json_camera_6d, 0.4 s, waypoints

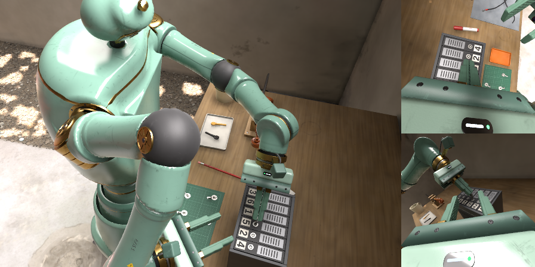R 43 204 672, 88 -26 40, 45 74 -50, 45. L 136 191 746, -18 97 16, -96 -21 21, 1. Camera 882, 0 -68 -73
{"right": {"position": [0.043, 0.204, 0.672], "rotation": [0.169, -0.621, -0.765, 0.446, 0.741, -0.503], "gripper": 0.045}, "left": {"position": [0.136, 0.191, 0.746], "rotation": [-0.237, 0.113, -0.965, -0.955, -0.209, 0.210], "gripper": 0.001}}

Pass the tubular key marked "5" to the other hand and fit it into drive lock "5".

{"right": {"position": [0.044, 0.204, 0.672], "rotation": [0.169, -0.621, -0.765, 0.446, 0.741, -0.502], "gripper": 0.045}, "left": {"position": [0.135, 0.193, 0.749], "rotation": [-0.248, 0.115, -0.962, -0.952, -0.210, 0.221], "gripper": 0.000}}
